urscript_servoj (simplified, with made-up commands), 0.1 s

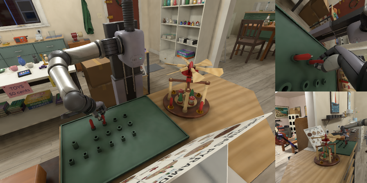R joints 103 77 63 89 -53 -97 -147, 373 -328 54, 13 22 -97, -86 50 0, 4, tips 13 27 105, 13 50 106, 6 37 61, -8 34 55. Torso joints 743. Base. Camera 869 -360 485, -76 35 -54, 46 89 -7
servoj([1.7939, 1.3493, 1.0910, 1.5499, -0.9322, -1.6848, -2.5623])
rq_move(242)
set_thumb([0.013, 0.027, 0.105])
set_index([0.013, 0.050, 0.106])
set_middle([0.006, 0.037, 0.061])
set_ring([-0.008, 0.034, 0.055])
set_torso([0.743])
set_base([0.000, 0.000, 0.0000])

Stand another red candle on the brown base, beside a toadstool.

servoj([1.8355, 1.3634, 1.1071, 1.5691, -0.9226, -1.7242, -2.5189])
rq_move(253)
set_thumb([0.013, 0.032, 0.103])
set_index([0.014, 0.042, 0.104])
set_middle([0.006, 0.037, 0.058])
set_ring([-0.008, 0.034, 0.053])
set_base([0.000, 0.000, 0.0003])
